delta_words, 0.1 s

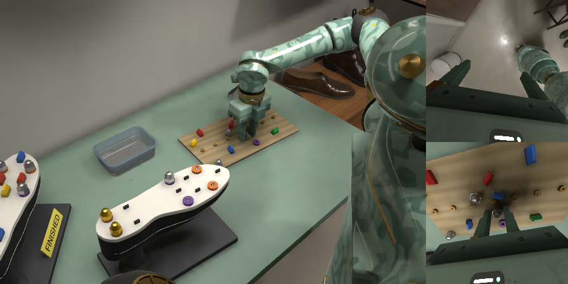R 110 765 916, -1 100 -1, 78 1 62, 28. L 43 487 -127, 0 100 0, 23 0 97, 110. Base. Camera 787, 1 66 75, 100 -2 0

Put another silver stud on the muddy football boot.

R right 0 close 23 L right 0 B500500500
